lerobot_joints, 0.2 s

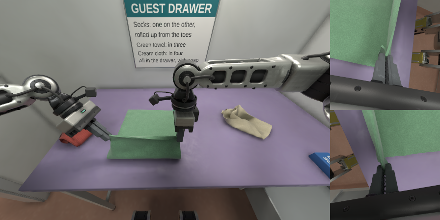R joints 96 26 -95 110 -76 87 -6, 337 -50 922, -18 0 -98, 98 -1 -18, 4. L joints 79 73 -84 116 -61 72 -51, 341 201 920, -17 -57 -80, -98 2 19, 3. Torso joints 368. Base. Head 0 43. Camera 122 0 1247, 73 0 -68, 0 -100 0
{"right_j1.pos": 95.7, "right_j2.pos": 25.9, "right_j3.pos": -95.3, "right_j4.pos": 110.1, "right_j5.pos": -75.5, "right_j6.pos": 86.6, "right_j7.pos": -6.1, "right_grip.pos": 4, "left_j1.pos": 78.8, "left_j2.pos": 73.4, "left_j3.pos": -84.0, "left_j4.pos": 116.4, "left_j5.pos": -61.0, "left_j6.pos": 72.1, "left_j7.pos": -51.1, "left_grip.pos": 3, "t1.pos": 368.1, "forward.pos": 0.0, "left.pos": 0.0, "turn_left.pos": 0.0, "pan.pos": 0.0, "tilt.pos": 43.0}

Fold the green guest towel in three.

{"right_j1.pos": 93.1, "right_j2.pos": 24.2, "right_j3.pos": -97.9, "right_j4.pos": 100.6, "right_j5.pos": -75.2, "right_j6.pos": 86.6, "right_j7.pos": -13.8, "right_grip.pos": 0, "left_j1.pos": 76.7, "left_j2.pos": 66.1, "left_j3.pos": -84.9, "left_j4.pos": 105.9, "left_j5.pos": -61.1, "left_j6.pos": 73.9, "left_j7.pos": -53.8, "left_grip.pos": 0, "t1.pos": 368.9, "forward.pos": 0.1, "left.pos": 0.0, "turn_left.pos": 0.0, "pan.pos": -0.1, "tilt.pos": 43.0}
